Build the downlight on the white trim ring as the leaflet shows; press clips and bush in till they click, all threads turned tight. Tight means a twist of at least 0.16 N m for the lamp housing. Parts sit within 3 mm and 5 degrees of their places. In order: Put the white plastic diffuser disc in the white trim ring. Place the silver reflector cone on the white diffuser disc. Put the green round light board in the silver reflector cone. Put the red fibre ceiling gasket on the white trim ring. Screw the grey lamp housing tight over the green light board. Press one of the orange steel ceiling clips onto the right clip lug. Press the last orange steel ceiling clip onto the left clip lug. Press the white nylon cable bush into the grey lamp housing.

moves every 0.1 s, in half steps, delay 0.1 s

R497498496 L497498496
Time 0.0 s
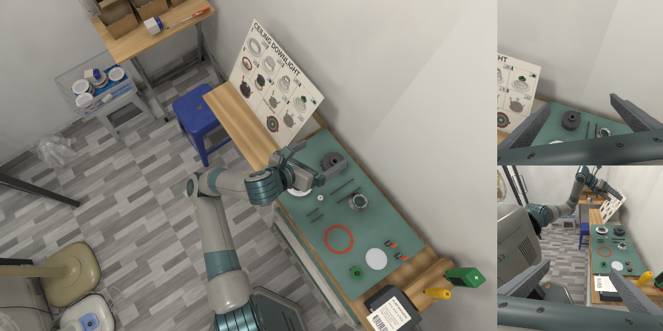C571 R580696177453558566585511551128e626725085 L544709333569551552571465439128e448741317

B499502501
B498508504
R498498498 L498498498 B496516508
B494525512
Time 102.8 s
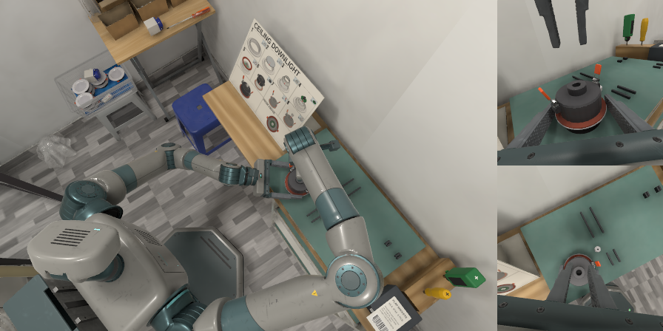C571 R540743327525596507518502402032e545668241 L533773329594533496496500400104e400788365

R534500474513402480500
R531502477517402481500
R525506478519400483500
R521510480519400483500e526566374
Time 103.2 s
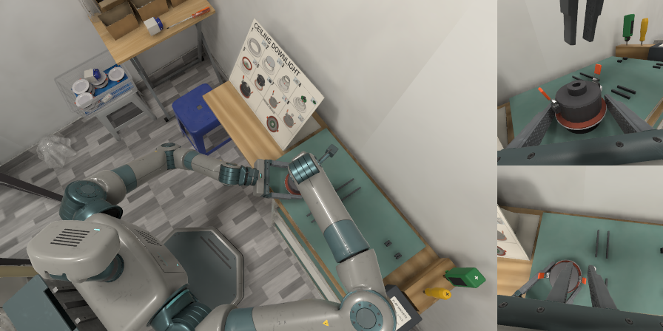C571 R545744324527592527564504423032e551675221 L533773329594533496496500400104e400788365

R517514483519400483500e519568381
R515524481519408483500e513572393
R518540477516424487500e509572407
R520560474513446490500e505566432
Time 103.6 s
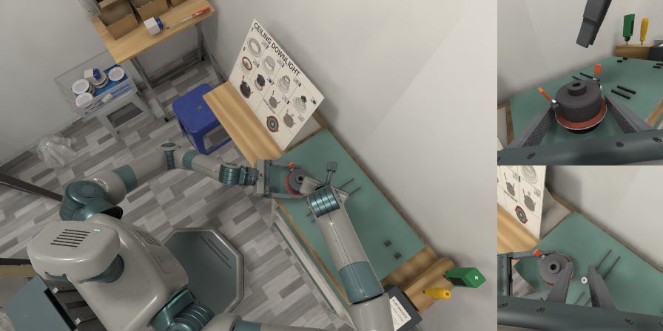C571 R549748320511585551597502475032e553687202 L533773329594533496496500400104e400788365

R518580477507470495500
R511582482
R505566491
R501542496
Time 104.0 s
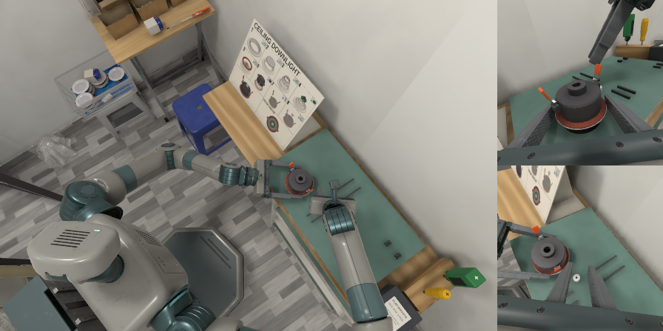C571 R552762317506584555599500489032e554696195 L533773329594533496496500400104e400788365

R498520498
hold
hold
hold
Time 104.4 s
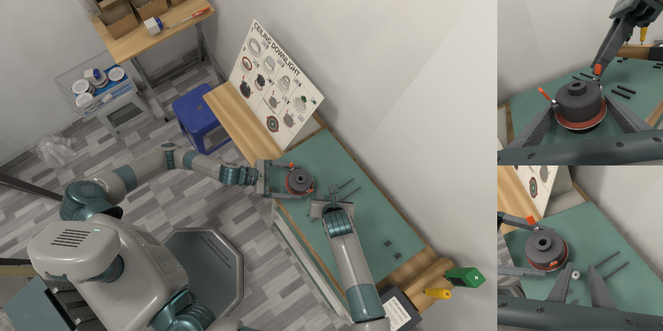C571 R552764316506584555599500488032e554697195 L533773329594533496496500400104e400788365

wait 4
R492514503500496500500
R490532504500494500500
R488548502500492500500
R488552502500492500500e504518512
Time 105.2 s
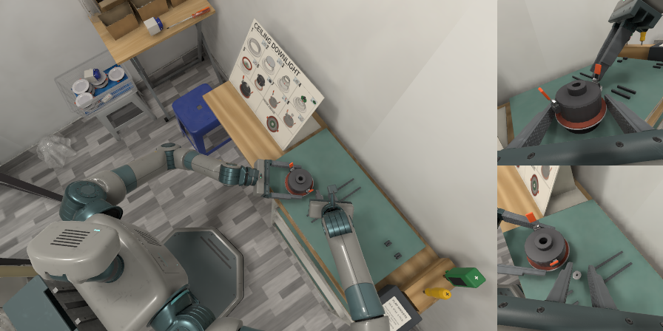C571 R551770317504584555600500492032e555699196 L533773329594533496496500400104e400788365

R490542502
R494530501
R496516499
hold
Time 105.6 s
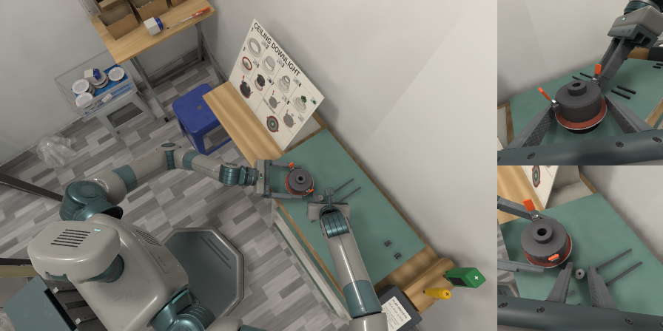C571 R550775317503584555600500493032e555701197 L533773329594533496496500400104e400788365

hold
R498496500500500498467
hold
hold
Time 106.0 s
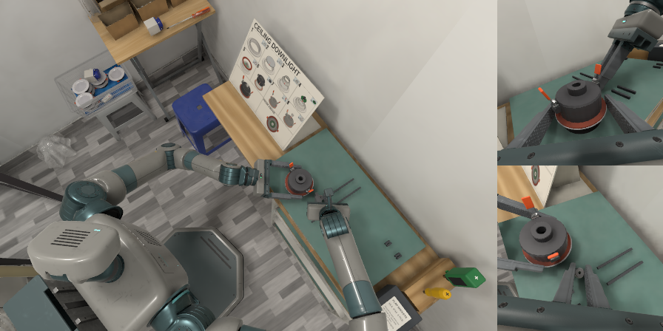C571 R551776317504584555600500494020e555701197 L533773329594533496496500400104e400788365

hold
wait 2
R496478499
R496454501
R496418501
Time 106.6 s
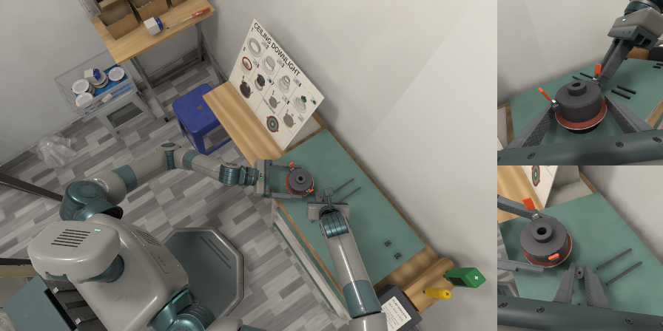C571 R550773317504584555600500493020e555700197 L533773329594533496496500400104e400788365

R492394503
R487376508e493446507
R480374513e492440515
R465378524498496500500e493438532
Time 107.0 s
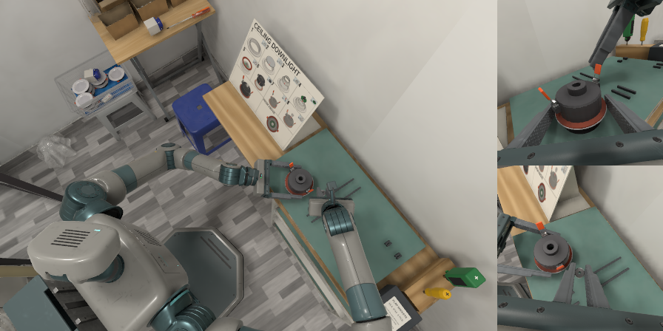C571 R549751319504584555600500493020e554692197 L533773329594533496496500400104e400788365

R449394537498492500500e495444543
R428432554500488500500
R415478565500486500500
R424528557500488500500
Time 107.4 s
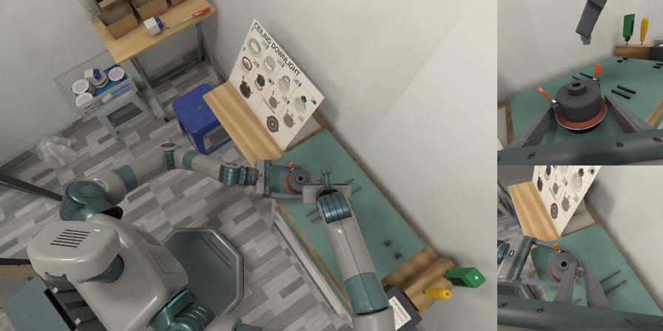C571 R537741328500584554600500500020e553684206 L533773329594533496496500400104e400788365

R442558542
R465562522
R481548509e505518519
R492526503
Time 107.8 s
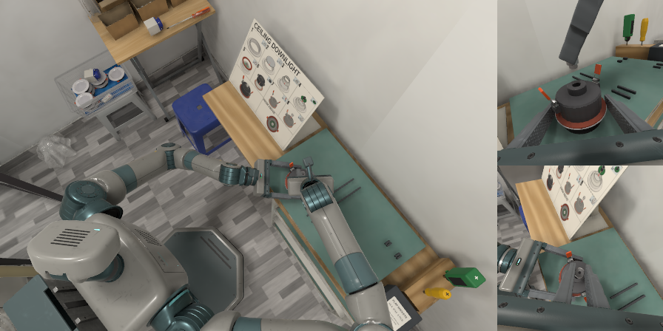C571 R532750332499584554600500502020e554687213 L533773329594533496496500400104e400788365

R496512501
hold
hold
hold
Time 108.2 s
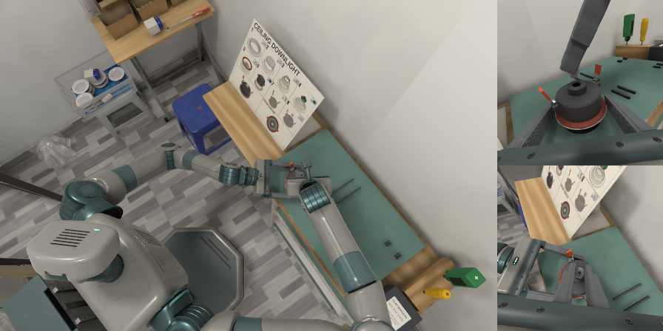C571 R532752332499584554600500502020e554687213 L533773329594533496496500400104e400788365

R498510498
R496520499
R495526497
R498520498
R498512498
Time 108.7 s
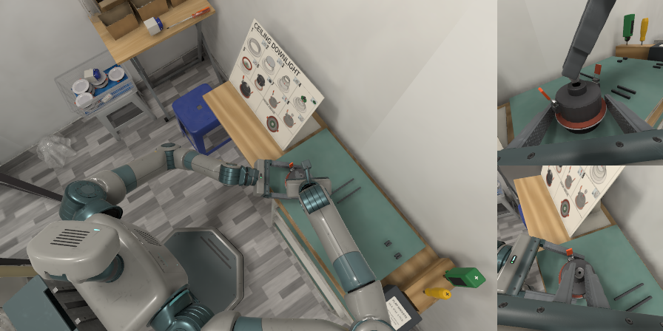C571 R531756332499584554600500502020e555689214 L533773329594533496496500400104e400788365

hold
hold
hold
R498504500
R498512500
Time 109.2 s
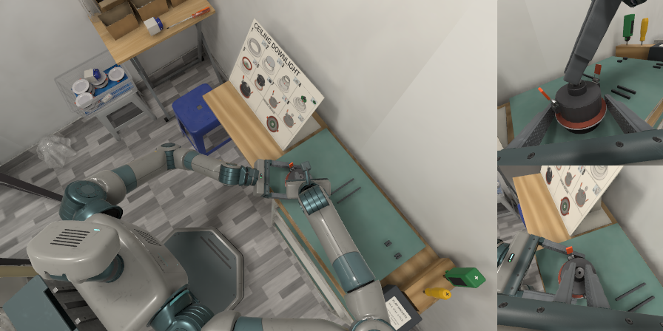C571 R532757331499584554600500502020e555690214 L533773329594533496496500400104e400788365

R496516503
R497516505
R497520505
R497524507
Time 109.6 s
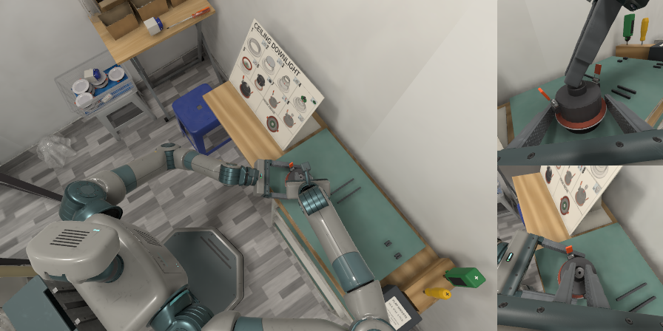C571 R532758332499584555600500502020e555691214 L533773329594533496496500400104e400788365

R497526507
hold
R496512503
R498500500
